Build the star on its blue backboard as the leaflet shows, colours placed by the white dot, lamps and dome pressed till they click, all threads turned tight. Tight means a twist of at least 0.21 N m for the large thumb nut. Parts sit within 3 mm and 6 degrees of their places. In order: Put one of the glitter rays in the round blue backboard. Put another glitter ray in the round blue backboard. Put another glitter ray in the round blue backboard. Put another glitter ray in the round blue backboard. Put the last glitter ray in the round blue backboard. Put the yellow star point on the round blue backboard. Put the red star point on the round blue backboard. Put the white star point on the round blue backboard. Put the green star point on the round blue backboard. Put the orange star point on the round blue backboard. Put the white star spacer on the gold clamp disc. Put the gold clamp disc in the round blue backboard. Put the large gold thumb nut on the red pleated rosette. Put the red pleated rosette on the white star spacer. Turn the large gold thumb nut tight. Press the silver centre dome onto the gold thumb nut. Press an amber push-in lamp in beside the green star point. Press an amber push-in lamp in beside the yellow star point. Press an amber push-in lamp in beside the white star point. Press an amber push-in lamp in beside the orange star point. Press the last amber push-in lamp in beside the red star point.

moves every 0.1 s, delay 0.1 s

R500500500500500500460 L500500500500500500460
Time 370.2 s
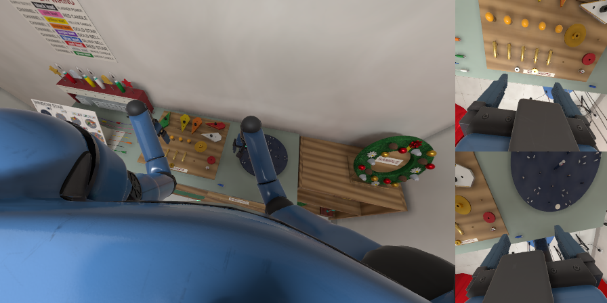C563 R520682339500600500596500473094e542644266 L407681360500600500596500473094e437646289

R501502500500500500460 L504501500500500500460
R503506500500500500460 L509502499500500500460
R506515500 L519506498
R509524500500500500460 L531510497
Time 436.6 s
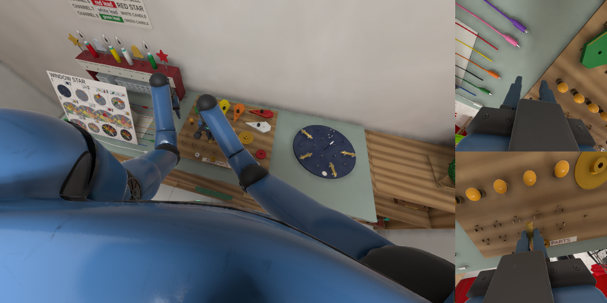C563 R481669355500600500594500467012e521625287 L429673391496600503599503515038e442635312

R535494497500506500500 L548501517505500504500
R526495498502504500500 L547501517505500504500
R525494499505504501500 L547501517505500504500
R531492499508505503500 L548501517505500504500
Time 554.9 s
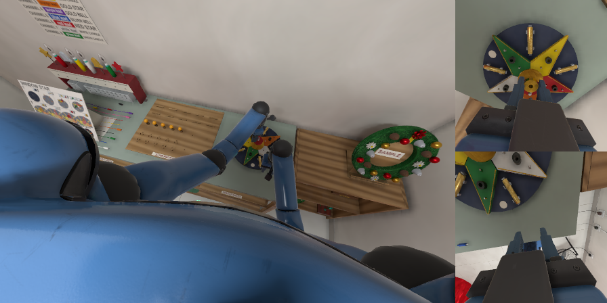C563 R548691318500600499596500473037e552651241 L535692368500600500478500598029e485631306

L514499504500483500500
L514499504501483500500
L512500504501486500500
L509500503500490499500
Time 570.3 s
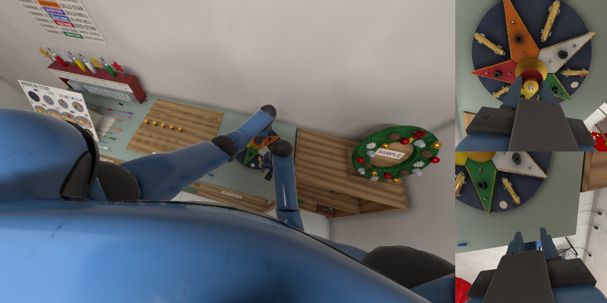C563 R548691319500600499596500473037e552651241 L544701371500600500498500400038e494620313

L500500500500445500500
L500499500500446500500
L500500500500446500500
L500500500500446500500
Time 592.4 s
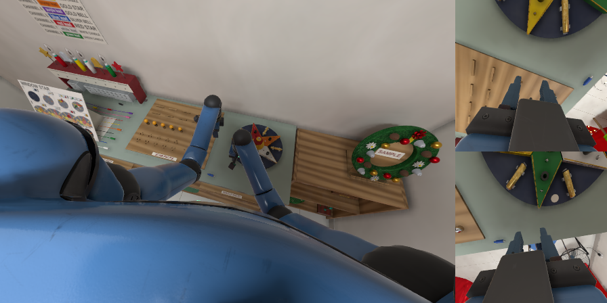C563 R509691332501600500596499473037e542647258 L479691376500600500498500400042e460642300

R453500516 L448500504500484500500
R456499515 L451500504500486500500
R462499513 L457499503500487501500
R473499509 L470499502500490501500
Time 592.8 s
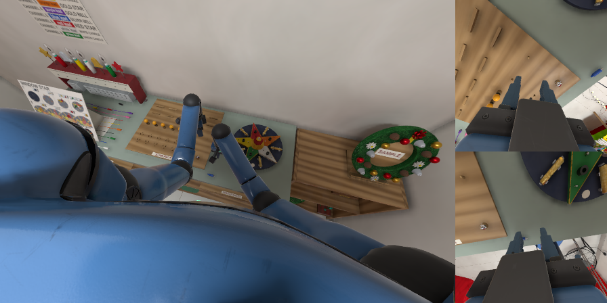C563 R489692339501600500596499473037e531640269 L456691378500600500521500402042e452643299

R484499505 L483499501500495501500
R494499502 L493499501501498501500
hold
L500500499500500500500
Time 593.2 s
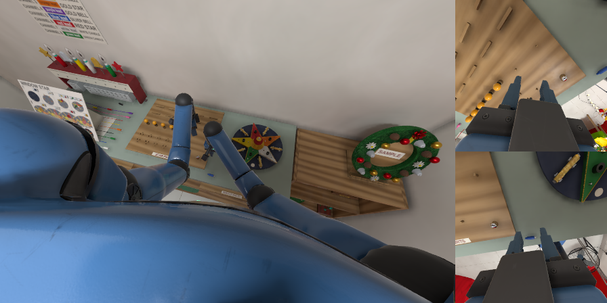C563 R483692341500600500596500473037e526636273 L450691379499600500529500404042e449642300

R500500500
B500501500
B500507500
B500518500
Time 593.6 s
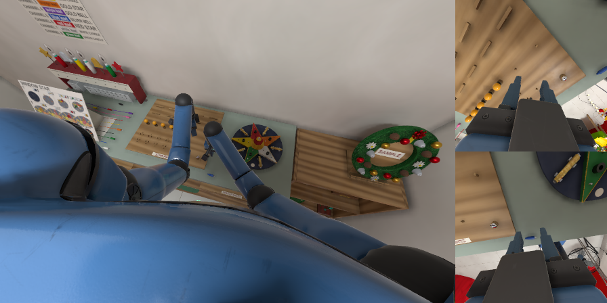C563 R483691341500600500596500473037e525636274 L449691379499600500529500404042e448643300

B500530500
R496501501500501499500 B500538501
B501543501
B501543501
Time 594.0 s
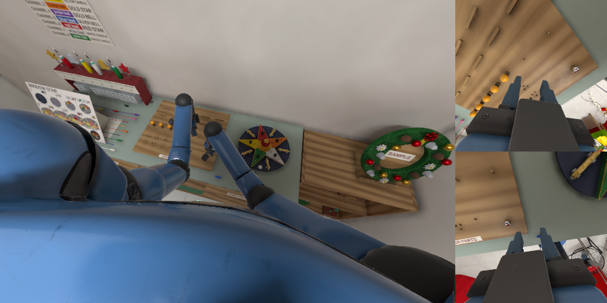C563 R483692341500600500596500473037e528636273 L449691379499600500529500404042e451643299

B500539500
B500530500
B500519500
B500507500
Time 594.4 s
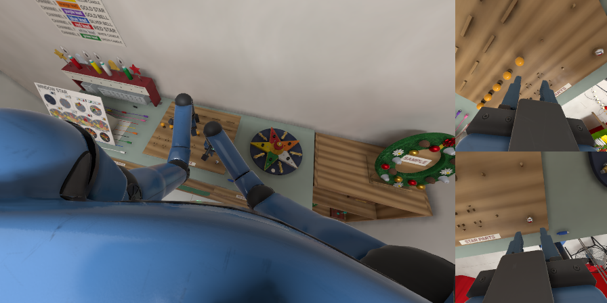C563 R484692341501600500596499473037e529636273 L450691379500600500529500404042e452643299

hold
hold
hold
hold
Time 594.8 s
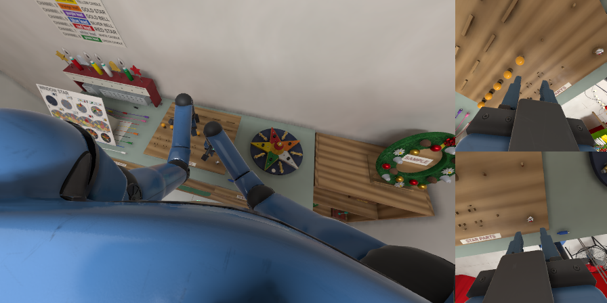C563 R483692341500600500596500473037e525636274 L449691379499600500529500404042e448643300

hold
hold
hold
hold
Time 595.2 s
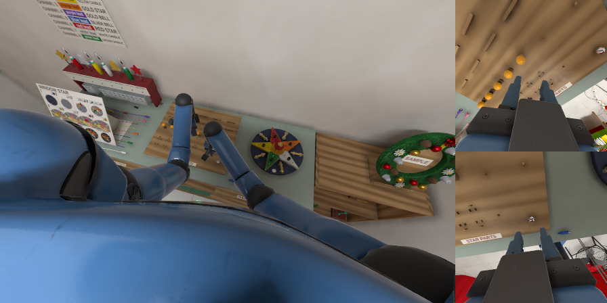C563 R483692341500600500596500473037e527636273 L450691379500600500529500404042e450643299

R501504499 L501501501500495500500
R500509500 L501504503500490500500
R499517500 L501506505500486500500
R499524500 L501506506500483500500
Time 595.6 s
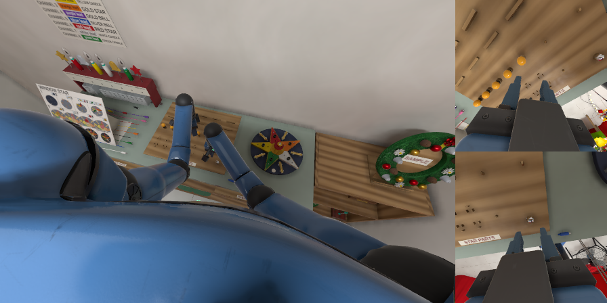C563 R483695341500600500596500473037e526636274 L450692380499600500538500408042e449642300

R500528499500499500500 L501506506500482500500
R500527499 L502506506501482500500
R500519499 L502506506501482500500
R500511499500500501500 L502506505500482500500
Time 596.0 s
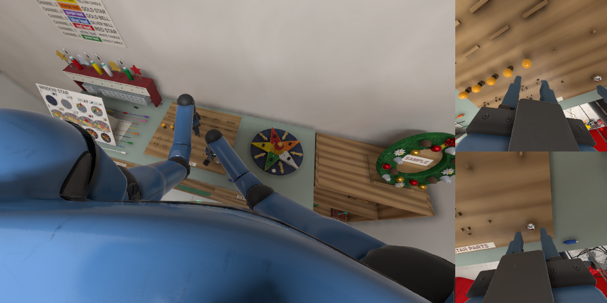C563 R483707340501600500596499473037e525636274 L450695382500600500562501422042e449641302

R500505500 L502506505500483500500
L501507506500483500500
L501506506500482500500
L501506506501482500500
